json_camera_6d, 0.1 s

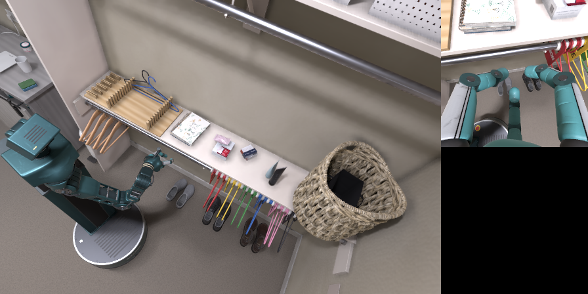R -304 71 1390, 42 -13 90, 43 90 -7, 33, tips 0 -20 153, 24 14 152, -23 14 153. Base. Camera 2320, 14 -54 -83
{"arm": {"position": [-0.304, 0.071, 1.390], "rotation": [0.795, -0.420, -0.437, 0.433, 0.898, -0.074], "gripper": 0.033, "thumb": [0.000, -0.020, 0.153], "index": [0.024, 0.014, 0.152], "middle": [-0.023, 0.014, 0.153]}, "base": [0.000, 0.000, 0.000]}

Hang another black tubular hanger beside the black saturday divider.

{"arm": {"position": [-0.304, 0.071, 1.390], "rotation": [0.795, -0.420, -0.437, 0.433, 0.898, -0.074], "gripper": 0.033, "thumb": [0.000, -0.019, 0.153], "index": [0.023, 0.014, 0.153], "middle": [-0.023, 0.013, 0.153]}, "base": [-0.064, 0.000, -0.006]}
